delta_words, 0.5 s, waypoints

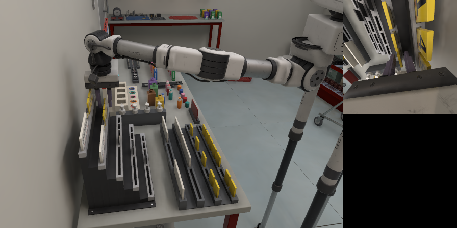R -227 462 828, 0 100 0, -98 0 -18, 24. Base. Camera 656, 1 52 86, 100 -3 0

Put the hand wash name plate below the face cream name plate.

R right 30 up 50 away 10 tipaway 0 B500500500
